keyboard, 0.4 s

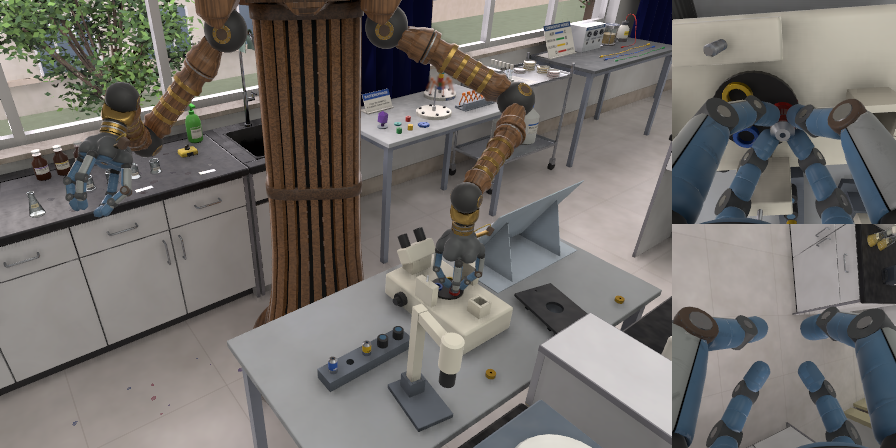R -592 604 1086, -19 71 -68, -98 -10 16, 50, tips 0 -35 179, 35 0 179, 0 35 179, -35 0 179. L 335 946 1209, 0 100 -1, 97 -1 -25, 18, tips 0 17 179, 19 0 178, 0 -20 179, -19 0 178. Base. Camera 1073, -1 52 85, 100 2 0

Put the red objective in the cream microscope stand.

R> x1 L> e46 x15
